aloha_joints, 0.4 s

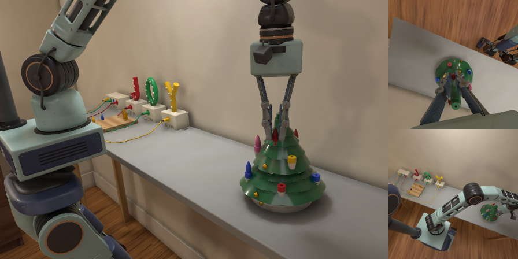R joints 48 39 -19 78 13 66 -105, 321 -496 203, -1 1 -100, -60 80 1, 12. Torso joints 381. Base. Camera -198 -901 438, 57 76 -32, 78 -62 -8
[0.833, 0.674, -0.327, 1.357, 0.219, 1.156, -1.826, 0.09, 0.381, 0.000, 0.000, 0.000]

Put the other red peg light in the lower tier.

[0.866, 0.781, -0.299, 1.369, 0.243, 1.028, -1.851, 0.06, 0.381, 0.000, 0.000, 0.000]
